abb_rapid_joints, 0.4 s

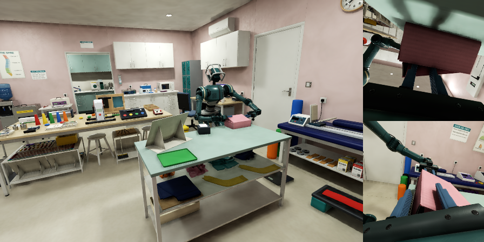R joints 13 17 -9 90 -74 77 -104, 449 -70 105, 8 100 -1, 91 -7 42, 55. L joints 46 42 -60 71 145 -67 80, 499 118 87, -2 -98 -17, 100 -3 1, 30. Torso joints 363. Base. Camera 2035 -1395 609, -88 39 -26, 42 91 -5
T_ROB_R: MoveAbsJ [13.1,17.0,-9.2,89.7,-73.9,76.8,-104.2], vmax, fine, tool0;
T_ROB_R: g_MoveTo 55.1;
T_ROB_L: MoveAbsJ [45.8,41.8,-59.9,70.6,145.3,-66.6,80.4], vmax, fine, tool0;
T_ROB_L: g_MoveTo 29.6;
Set_torso [362.6];
Set_base [0.0,0.0,0.0];

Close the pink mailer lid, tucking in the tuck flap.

T_ROB_R: MoveAbsJ [12.5,21.4,-11.9,93.5,-73.8,74.1,-77.2], vmax, fine, tool0;
T_ROB_R: g_MoveTo 63.3;
T_ROB_L: MoveAbsJ [48.9,47.0,-58.9,74.3,144.5,-68.6,85.2], vmax, fine, tool0;
Set_base [-0.1,0.1,0.0];
